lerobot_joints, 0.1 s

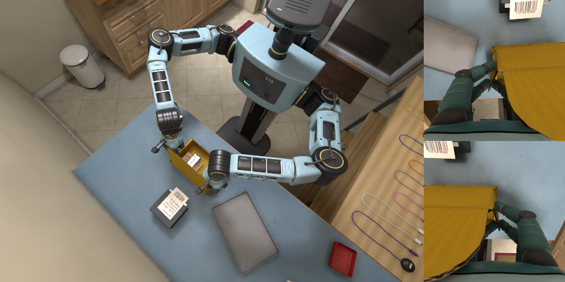R joints 106 28 -102 86 -80 84 -36, 533 -104 184, 10 0 -99, 5 -100 1, 0, tips 19 -6 129, 19 6 130, -19 14 130, -19 1 127. L joints 107 29 -102 87 -80 84 -38, 534 114 184, 10 1 -100, -6 -100 -1, 0, tips 18 10 129, 19 -3 130, -19 -13 130, -19 0 127. Torso joints 681. Base. Camera 658 185 963, -30 -23 -93, -66 75 3
{"right_j1.pos": 106.4, "right_j2.pos": 28.2, "right_j3.pos": -102.1, "right_j4.pos": 86.5, "right_j5.pos": -80.5, "right_j6.pos": 83.7, "right_j7.pos": -36.1, "right_grip.pos": 0, "right_thumb_x.pos": 19.0, "right_thumb_y.pos": -6.5, "right_thumb_z.pos": 128.7, "right_index_x.pos": 18.6, "right_index_y.pos": 6.1, "right_index_z.pos": 130.1, "right_middle_x.pos": -18.6, "right_middle_y.pos": 13.5, "right_middle_z.pos": 130.0, "right_ring_x.pos": -18.6, "right_ring_y.pos": 1.1, "right_ring_z.pos": 127.5, "left_j1.pos": 106.5, "left_j2.pos": 29.5, "left_j3.pos": -102.4, "left_j4.pos": 86.7, "left_j5.pos": -80.4, "left_j6.pos": 83.9, "left_j7.pos": -37.8, "left_grip.pos": 0, "left_thumb_x.pos": 18.1, "left_thumb_y.pos": 9.6, "left_thumb_z.pos": 128.7, "left_index_x.pos": 18.6, "left_index_y.pos": -3.0, "left_index_z.pos": 129.9, "left_middle_x.pos": -18.6, "left_middle_y.pos": -13.0, "left_middle_z.pos": 129.6, "left_ring_x.pos": -18.6, "left_ring_y.pos": -0.2, "left_ring_z.pos": 127.4, "t1.pos": 681.0, "forward.pos": 0.0, "left.pos": 0.0, "turn_left.pos": 0.0}

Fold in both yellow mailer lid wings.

{"right_j1.pos": 108.7, "right_j2.pos": 28.9, "right_j3.pos": -104.6, "right_j4.pos": 94.0, "right_j5.pos": -84.1, "right_j6.pos": 78.9, "right_j7.pos": -20.7, "right_grip.pos": 0, "right_thumb_x.pos": 19.1, "right_thumb_y.pos": 15.9, "right_thumb_z.pos": 114.5, "right_index_x.pos": 18.6, "right_index_y.pos": -30.3, "right_index_z.pos": 100.5, "right_middle_x.pos": -18.6, "right_middle_y.pos": -24.9, "right_middle_z.pos": 102.7, "right_ring_x.pos": -18.6, "right_ring_y.pos": 30.6, "right_ring_z.pos": 101.1, "left_j1.pos": 107.9, "left_j2.pos": 30.8, "left_j3.pos": -103.7, "left_j4.pos": 94.8, "left_j5.pos": -84.9, "left_j6.pos": 79.8, "left_j7.pos": -22.0, "left_grip.pos": 0, "left_thumb_x.pos": 18.3, "left_thumb_y.pos": -13.3, "left_thumb_z.pos": 114.4, "left_index_x.pos": 18.6, "left_index_y.pos": 33.0, "left_index_z.pos": 99.6, "left_middle_x.pos": -18.6, "left_middle_y.pos": 23.4, "left_middle_z.pos": 103.9, "left_ring_x.pos": -18.6, "left_ring_y.pos": -29.1, "left_ring_z.pos": 102.5, "t1.pos": 681.6, "forward.pos": -0.1, "left.pos": -0.1, "turn_left.pos": 0.0}
